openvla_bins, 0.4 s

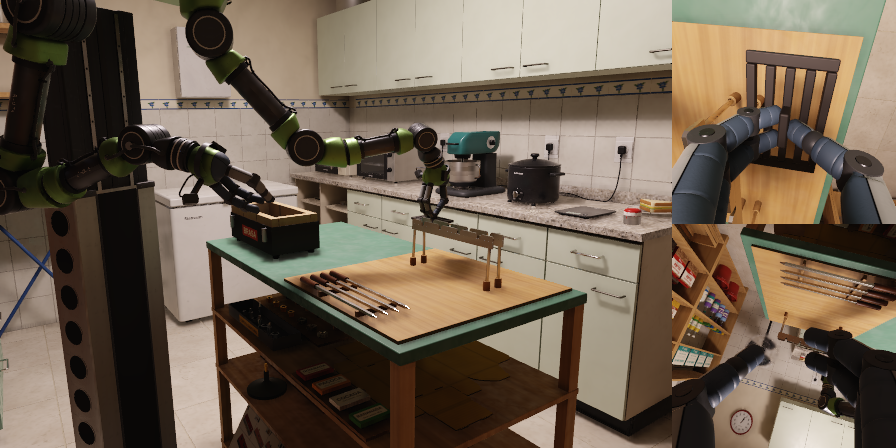R -145 -47 992, 76 52 39, -55 19 81, 34, tips 0 -26 146, 12 25 147, -12 25 147. L 294 -33 1572, -7 99 14, 85 -2 53, 2, tips 0 9 144, 12 -9 146, -12 -9 146. Base. Camera 440, -2 -98 -20

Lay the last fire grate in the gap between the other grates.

128 128 128 128 128 128 68 128 128 128 128 128 128 128 128 128 77 104 144 126 88 117 0 128 128 128 128 128 128 128 128 128 128 128 128
